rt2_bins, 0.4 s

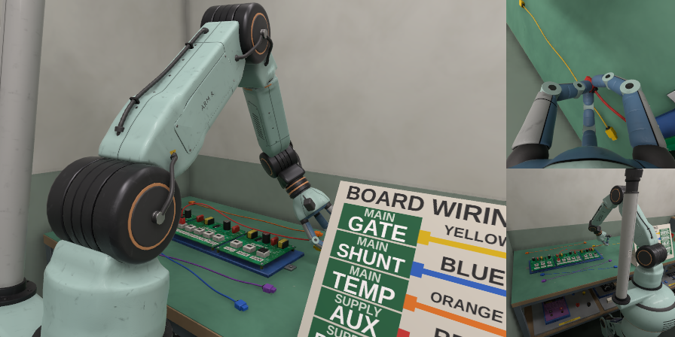R 492 -57 64, 9 -64 -76, -4 76 -65, 7, tips 0 -6 140, 14 3 143, -14 4 144. Base. Camera -265 -402 401, 77 61 -19, 63 -78 1

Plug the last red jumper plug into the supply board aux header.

0 124 149 151 150 61 93 255 128 125 131 131 131 132 125 131 132 128 128 128
